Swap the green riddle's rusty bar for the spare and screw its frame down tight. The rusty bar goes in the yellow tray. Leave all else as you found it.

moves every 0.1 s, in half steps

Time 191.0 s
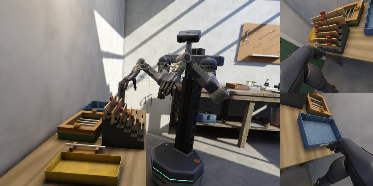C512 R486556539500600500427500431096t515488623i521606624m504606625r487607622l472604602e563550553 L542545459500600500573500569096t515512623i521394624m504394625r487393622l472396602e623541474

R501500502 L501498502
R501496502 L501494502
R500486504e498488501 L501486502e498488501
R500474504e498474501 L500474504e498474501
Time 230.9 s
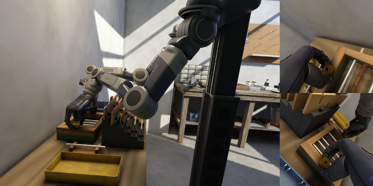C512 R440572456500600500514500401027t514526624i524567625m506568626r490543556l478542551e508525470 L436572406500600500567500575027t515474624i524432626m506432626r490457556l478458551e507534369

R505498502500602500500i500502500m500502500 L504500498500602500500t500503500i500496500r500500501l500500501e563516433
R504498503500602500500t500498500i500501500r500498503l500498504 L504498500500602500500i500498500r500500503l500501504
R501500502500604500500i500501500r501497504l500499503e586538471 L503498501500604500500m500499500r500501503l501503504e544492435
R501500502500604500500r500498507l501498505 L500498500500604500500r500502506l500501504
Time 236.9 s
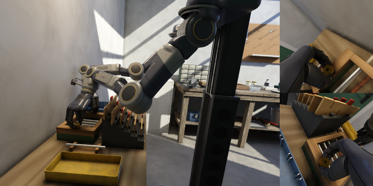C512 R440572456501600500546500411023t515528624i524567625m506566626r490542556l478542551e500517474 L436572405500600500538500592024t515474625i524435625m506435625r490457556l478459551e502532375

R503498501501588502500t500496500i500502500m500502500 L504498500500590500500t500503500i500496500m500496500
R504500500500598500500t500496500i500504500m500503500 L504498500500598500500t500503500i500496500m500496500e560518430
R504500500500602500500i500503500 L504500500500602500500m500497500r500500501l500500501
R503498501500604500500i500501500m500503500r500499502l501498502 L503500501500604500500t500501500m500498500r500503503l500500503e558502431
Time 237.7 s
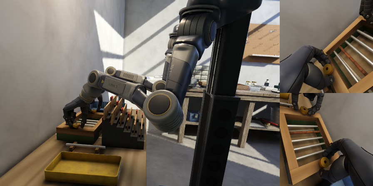C512 R441572456500600500420500441033t514523624i524570625m506571626r490541561l478540555e535538459 L437572405500600499597500477033t515477624i524430625m506430625r490459561l478460556e520530345

R502500499500592500500r500500502 L499500498501592497500r500500502l500500502
R502500499500588500500r500500502l501500502e531490463 L499498498500588500500r500500502
R502500499502586499500r500500502 L498496501502586499500r500500502l501500501
R501500497502588499500i500501500r500500502 L498496501502588499500l501500501
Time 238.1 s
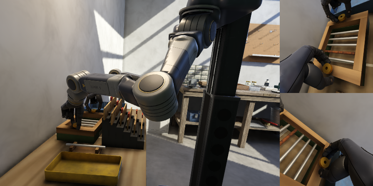C512 R441572456500600499400500506033t515523624i524570625m506571626r490540564l479539559e543537452 L437573405500600499560499420033t515477624i524430625m506430625r490459564l478460558e511518337

R502498499500592500500r500500502 L499496503500592500500r500501501
R502498499499598498500 L502498504500598500500r500501501l500501501
R502500499501600497500 L502496504502600499500
R500498500502594499500 L501496502502594499500
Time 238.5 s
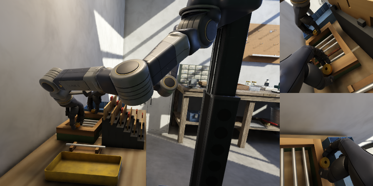C512 R441572455500600499428501570033t515523624i524571625m506571626r490540566l479539560e537528443 L437572405500600499493499400033t515477624i524430625m506429625r490460566l479461559e496512346

R501496502502580499500 L502496504501580502500e432460563
R502496504500546500500 L502498504501546502500
R503496501500514500500 L503498501
hold
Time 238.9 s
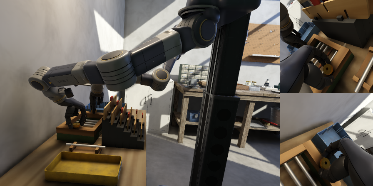C512 R440572455500600500468500595033t515523624i524571625m506571626r490540566l479539560e529521440 L436572405500600501448500414033t515477624i524430625m506429625r490460566l478461560e488507354

hold
hold
hold
L502500504
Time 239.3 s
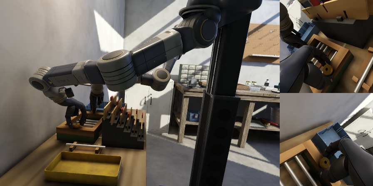C512 R441572455500600500467500595033t515523624i524571625m506571626r490540566l479539560e529521440 L436572405500600500449500414033t515477624i524430625m506429625r490460566l478461560e488507354

L502500504
R504498503
hold
hold
Rt500501500i500499500m500498499 Lt500499500
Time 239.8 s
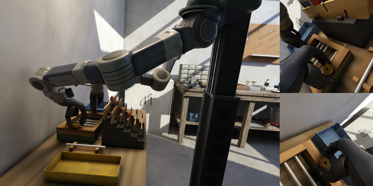C512 R441572455500600500467500594033t515523624i524571625m506571626r490540566l479539560e529521440 L436572405500600500449500414033t515477624i524430625m506429625r490460566l478461560e488507355

Rt500505500i500495500m500494499 Lt500495500i499505500m500504500
L501498502t500495500
Rt500504500i500495500m500495500 L501498502497498499500t500495500i500505500m500504500
R503498501500498500500t500499500i500495500m500501500 Lt500495500i501500500m500505500
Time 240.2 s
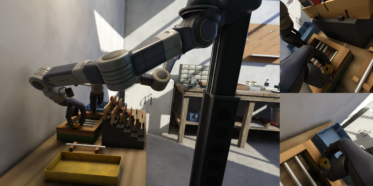C512 R441572455500600500467500594025t515526625i524566626m506566625r490540566l479539560e529521440 L436572405500600499449500414025t515473625i524434626m506433625r490460566l478461560e488507355

Rt500501500i500497500m499500500 L503498501500498500500t500499500i500501500m500501500
R503500501500492500500t500506498i499498499m500497499r500500499l500500499 L503498501501492502500t500495498i499504499m500502499r500500499l500500499
R503500501498464501500t501512497i499496498m500494498r500500497l500500497 L503498501500464500500t500490497i499507498m500504498r500500497l501500497
R503500501498432501500t500509498i499497499m500497499l501500497e554538512 L503498501500432500500i499505498
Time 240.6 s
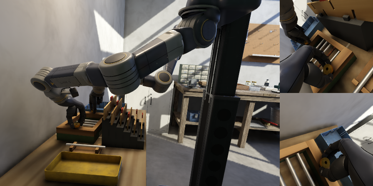C512 R441572455501600499456501590023t516527624i524565625m506565625r490540565l479539559e532524441 L436572405500600499460500408023t515471624i524434625m506434625r490460565l479461558e490508352

R505498502500412500500t500509498m500496499r500500497 L504498500499412503500t501491498i499506499m500505499r500500497l501499497
R504498503501402502500i499496499r500500497l501501497 L503498501498402501500t502491498r500500497l501499497e577532442
R502498504501400502500t499509498i499494498m500495498 L503500501500402500500t503490498m500506498
R502498504500404500500t499511497i499493498m500494498r500500497l500500498 L503500501500404500500t503488497i498508498m499507497r500500497l500500498e569544478
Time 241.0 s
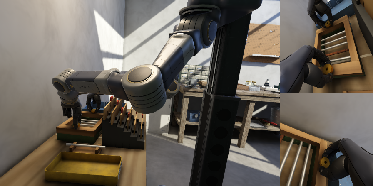C512 R441572455500600500408500539022t516528624i523566625m506565625r490540561l479540555e543534448 L436572405500600499529499404022t515471624i524434626m507434625r490460561l479460555e506516339

R502498504500408500500t499512497r500501497l500500498 L503500501500408500500l500500498
R502498504498412501500m500494498l500500498 L503498501500412500500r500499497l500500498
R502498504498412501500r500501498l500501498 L501498502498412501500t502487496m500506498l500499498
R501498502498408501500r499501498 L501498502498408501500
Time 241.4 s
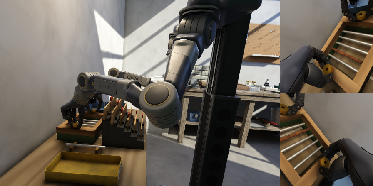C512 R441572455500600501407500464022t516529624i523565625m506565625r490541558l479540552e540539457 L437572405501600500588499452021t515471624i524435626m506435625r490459557l479460552e517525340

R501500502499404498500e433484518 L501498502499404503500
R501498502499400498500 L501498502498400501500r499499499l500499499
R501498502497398499500r500501499l500501499 L500498500500398500500
R501498502497396499500 L500498500498396501500
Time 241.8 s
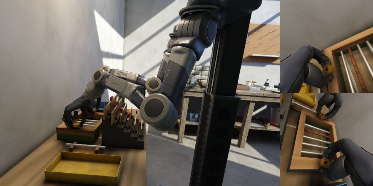C512 R441572455500600500457500410022t516528624i523565625m506565625r490542556l478541551e524534462 L437572406500600501597500525021t515471624i523435625m506435625r490459556l478459551e519536355

R501498502498396501500e407448533 L500498500497394499500m500505498r500498499e436496570
R501498502500396500500 L500498500497394499500
R501498502500398500500 L500498500497398499500
R501498502500406500500 L503498501497406499500e438472569
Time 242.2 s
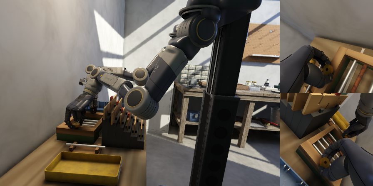C512 R440572455500600500533500405021t516529624i524565625m506565625r490543556l478541551e505522470 L436572406500600500552500586021t515471624i523435625m506435625r490457556l478458551e506534371

R501498502500424500500 L503498501497424499500
R504498503500460500500 L503498501499460498500
R504498503500488500500 L503498501500488500500
R505498502502498499500
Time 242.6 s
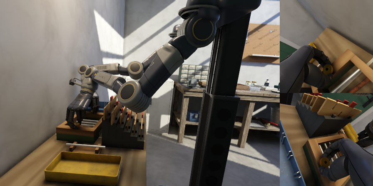C512 R440572456500600499556500417021t516529624i524566625m506565625r490543556l478541551e497514474 L436572406500600500527500596021t515471624i523435625m506435625r490457556l478458551e500531378

hold
R503498501
hold
L504496498
hold
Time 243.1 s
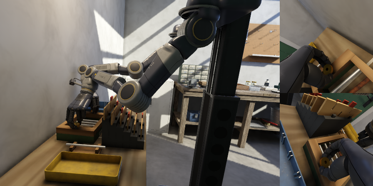C512 R440572456500600500556500417021t516529624i524566625m506565625r490543556l478541551e497513475 L436572406500600500527500596021t515471624i523435625m506435625r490457556l478458551e500531378

Rt498512497
hold
hold
Rt499507498i500495499m500496498 Lt502491498i499505499m500503499
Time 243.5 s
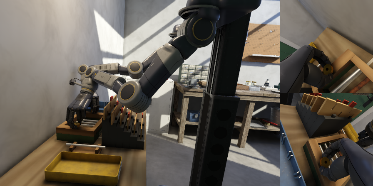C512 R440572456500600500556500417021t515529624i524566625m506565625r490543556l478541551e497513475 L436572406500600500527500596021t515471624i523435625m506435625r490457556l478458551e500531378

R503498501500506500500t500502500i500499500m500499500 L502496499500506500500t500498500i500501500m500501500
R504498500500536500500t500499500i500501500m500501500 L502496499500536500500t500501500i500499500m500499500
R504498500500568500500t500497500i499502500m500502500 L504498498500568500500t500502500i500498500m500497500
R504498500500590500500t500496500i499503500m500503500e569564463 L504498498500588500500t500503500i500496500m500496500e549520435
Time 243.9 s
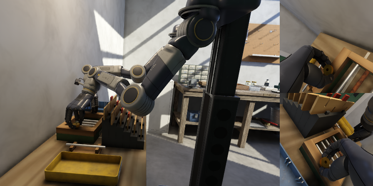C512 R440572456500600500532500405026t515527624i524568626m506568625r490543556l478541551e503520472 L436572406500600500552500585026t516474625i524433626m506433625r490457556l478458551e504533372

R504500500500600500500t501497500i500503500 L504498498500600500500i500496500
R504500500500602500500m500502500r500499502l500499501 L504500500500604500500e562514431
R503498501500602500500t500498500r500499504l500499503 L504500503500604500500t500501500r500502502l500501502
R503498501500604500500e587538468 L501500502502604499500t500501500m500499500r500501504l500501503e544490433
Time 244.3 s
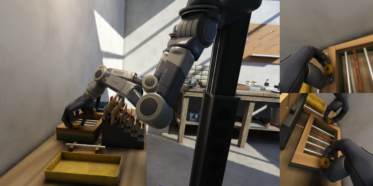C512 R441572455500600500466500406031t515524624i524570626m506570625r490542557l478541552e521533463 L437572405500600499594500534031t515476625i524430626m506430625r490457556l478459551e517536357

R503500501500604500500r500499506l501499506 L501498502502602499500r500503505l501503504
R503500501500600500500 L502498499500600500500r500501506l501501505e503458430
R502498499500594500500r500499505 L502500499500596500500r500500504
R500498500500592500500r500500502l500500502e545500470 L501500497502592499500r500500504l500500503
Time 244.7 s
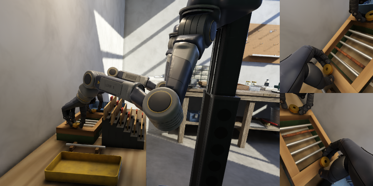C512 R441572456500600500410500457032t515523624i524570626m506570625r490541564l479540558e539539458 L437572405500600499591499459032t515476625i524430626m506430625r490460562l479461556e519528343

R500498500502592499500r500500502 L499498498502590499500r500500502
R501498497500592500500 L497498499502590499500r500500502l500500502
R502500499500592500500 L498496501502594499500
R503500501501596497500 L499496503502596499500r500500501
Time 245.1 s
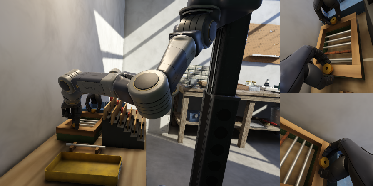C512 R441572456500600499406500533032t515523624i524571626m506570625r490540566l478540559e543535449 L437572405500600499536499407032t515476625i524429626m506430625r490459566l478461559e508518339

R502500499501600497500 L500496504502600499500
R502498499500600500500 L502496504500600500500
R500498500500592500500 L502496504501592502500e422456563
R501496502502574499500 L502496504501572502500
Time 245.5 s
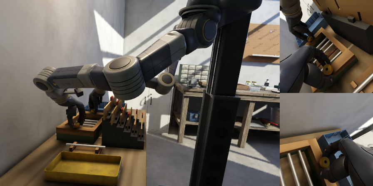C512 R441572455500600499452501588032t515523624i524571626m506570625r490540566l478540559e533524441 L436572405500600500464500407032t515476625i524429626m506430625r490460566l478461559e492510351

R502494504502538499500 L501496502500538500500
R504496503500510500500
L504498500
hold
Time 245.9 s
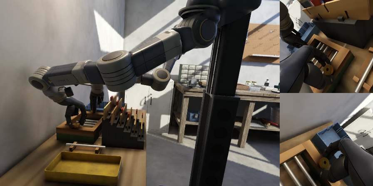C512 R441572455500600500467500595032t515523624i524571626m506570625r490540566l478540559e529521440 L436572405500600500449500414032t515476625i524429626m506430625r490460566l478461559e488507355

R501500502500500500500
R501500502 L501500502500500500500
hold
L502500504
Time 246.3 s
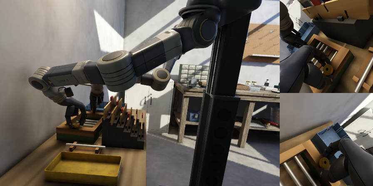C512 R441572455500600500467500595032t515523624i524571626m506570625r490540566l478540559e529521440 L436572405500600500449500414032t515476625i524429626m506430625r490460566l478461559e488507355

hold
hold
hold
R501500502t500505500i500494500m500495500 Lt500495500i500506500m501505500
hold
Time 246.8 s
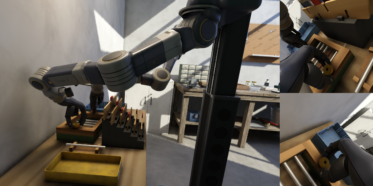C512 R441572455500600500467500595030t515524624i524569626m506569625r490540566l478540559e529521440 L436572405500600500449500414030t516476625i524431626m506431625r490460566l478461559e488507355

R501498502500498500500i500494500m500495500 L503498501t499495500i500507500m500505500
Rt500499500i500499500m500495500 L503498501500498500500t499500500i500502499m499500500
Rt500505499i499497499m500498499 Lt500494498i499504498m500502499r500500499
R503500501500492500500t501511497i499495498m500497498r500500497l501500498 L502498499499492503500t501488497i499506498m500505498r500500497l501500497
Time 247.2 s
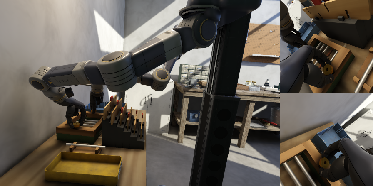C512 R440572455500600500467500594025t515526624i524565626m506565626r490540566l478540559e529521440 L436572405500600500449500414025t515473625i524434625m506433625r490460566l478461559e488507355

R503500501498464501500t501514497i499494498m500496498e529518502 L502498499499464503500t501487496i499507498
R503498501498432501500r500500497l501500497 L503498501500432500500t501489497m500506498r500500497
R504498500500412500500i499493498m500495498r500500497 L503498501500412500500t501488497i499508498r500500497l501500498e568536442
R503498501500402500500r500500497l501500498 L503498501500402500500t502488497i499509498m500507498l501499498
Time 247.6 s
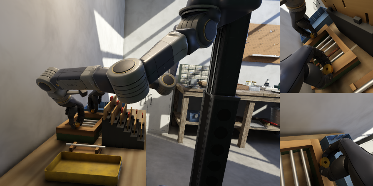C512 R441572455501600500429501570022t516529624i524566625m506565625r490540562l479540556e539528442 L436572405500600499492499400022t515471624i524434625m507434625r490460562l479461556e498513345

R502498504500402500500t500512497i499491498m500494498r500500497l500500498 L503498501500402500500r500500497l500500498
R502498504499406503500r500500497l500500498 L503498501500406500500i498508498l500500498e560524467
R502498504499410503500t500513496l500500498 L503498501500410500500r500499497l500500498
R503498501500412500500r500501497l500501498 L503498501500414500500
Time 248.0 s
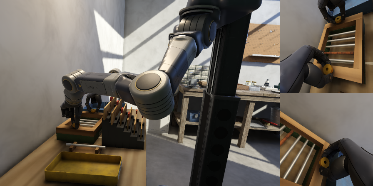C512 R441572455500600500401500515022t516528624i524565626m506565625r490540559l479540554e543537452 L436572405500600499553499415022t514471624i524435625m507434625r490460559l479460554e512519337

R503498501500412500500 L503498501500414500500t503488497r500499498l500499498
R501500502500410500500e450496526 L501498502498408501500
R504500503499406498500r499501499l500501499 L501498502498404501500r499499498
R504498503497402499500 L501498502498402501500
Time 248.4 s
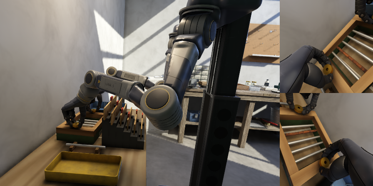C512 R441572455500600501419501442022t516528624i524565626m506565625r490541557l478541552e533537458 L436572405500600500597500475022t515471624i524435625m507434625r490458557l478459552e519530345

R501498502497398499500 L501498502498398501500t503487496r499499499l500499499
R501498502500396500500r500502499e405458527 L501498502498394501500e458518575
R503498501500396500500 L502498499498394501500
R503498501498396501500 L502498499497396499500
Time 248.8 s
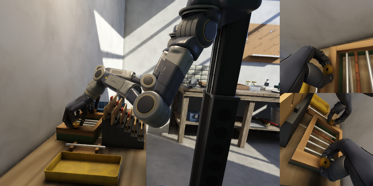C512 R440572455500600500483500401022t516528624i524565625m506564625r490543556l478542551e514529465 L436572405499600501586500551022t515472624i524436625m507435625r489458556l478458551e512535361

R501498502498398501500 L500498500499398498500e429478575
R501498502500406500500 L501498502500406500500
R501498502500422500500 L503498501497420499500
R503498501500456500500 L503498501499454498500
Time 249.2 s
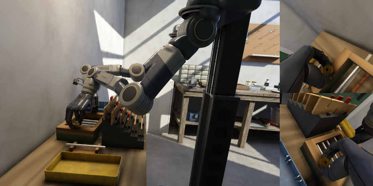C512 R440572455500600500551499414021t516528624i524565626m506565625r490543556l478542551e498515474 L436572405499600500533500594022t515472624i524436625m507435625r489458556l478458551e500531376

hold
R504498500501498502500 L504496500500498500500
Lt504486496i499506498r500499500
L503498501
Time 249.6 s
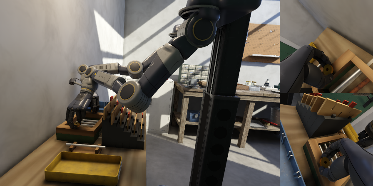C512 R440572455500600500557500418021t516529624i524565626m506565625r490543556l478542551e497513475 L436572406499600500527500596022t516472624i524436625m507435625r490457556l478458551e500531378

R504498503t499512497
hold
L503496501
hold
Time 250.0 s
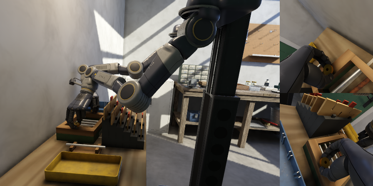C512 R440572456500600500557500418022t515529624i524565626m506565625r490543556l478542551e497513475 L436572406500600500527500596022t516472624i524435625m507435625r490457556l478458551e500531378

L502496499
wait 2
R503498501500502500500t500509498i499494498m500495498 Lt501490498i499505499m500504498
R503498501500508500500t500502500i500498500m500499500 L503496501500506500500t500497500i500501500m500501500
R503498501500536500500t500499500i500501500m500501500 L503496501500536500500t500501500i500499500m500499500
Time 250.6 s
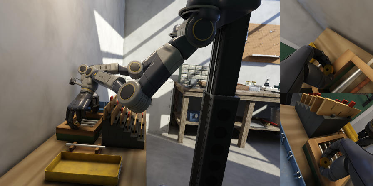C512 R440572456500600500554499416023t515528624i524566626m506566625r490543556l478542551e497514474 L436572406500600500529500596023t516473624i524435626m507435625r490457556l478458551e500531377

R504498500501568502500t500498500i500502500m500502500e550556470 L502496499500568500500t500502500i500498500m500498500e531514448
R504498500501588502500t500497500i499503500m500503500 L504498498500590500500t500503500i500497500m500497500
R504500500500600500500t500496500i500504500m500503500 L504500500500600500500i500497500m500496500e558516426
R504500500500604500500t500497500i500504500m500503500r500499502l500500501 L504500500500602500500
